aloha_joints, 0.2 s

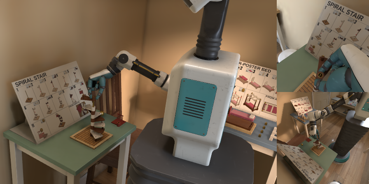R joints 13 47 104 71 -72 12, 483 -334 223, -7 44 -89, 99 16 0, 5, tips 15 31 124, 16 59 126, 7 45 67, -10 41 60, -21 41 54. Torso joints 422. Base. Camera -84 852 872, 26 -87 -42, -94 -33 10
[0.219, 0.818, 1.814, 1.234, -1.259, 0.203, 0.05, 0.015, 0.031, 0.124, 0.016, 0.059, 0.126, 0.007, 0.045, 0.067, -0.010, 0.041, 0.060, -0.021, 0.041, 0.054, 0.422, 0.000, 0.000, 0.000]

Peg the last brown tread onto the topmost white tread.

[0.204, 0.785, 1.784, 1.211, -1.242, 0.165, 0.00, 0.016, 0.038, 0.123, 0.017, 0.052, 0.124, 0.007, 0.044, 0.067, -0.010, 0.041, 0.060, -0.021, 0.040, 0.055, 0.422, 0.000, 0.000, 0.000]
